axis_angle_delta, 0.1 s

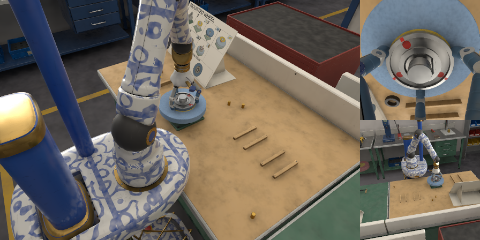R 360 249 91, 0 0 -100, -79 61 0, 100, tips 0 -60 147, 52 31 146, -46 28 146. Base. Camera -72 -432 759, 38 61 -70, 85 -53 0

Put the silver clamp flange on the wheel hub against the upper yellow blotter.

position: 0.0 0.0 -0.1; rotation: -0.72 -0.69 -0.14 0.1; gripper: 8.6; thumb: 0.0 0.5 0.3; index: -1.2 -0.7 0.3; middle: 1.1 -0.6 0.3
base: 0.0 0.0 0.0
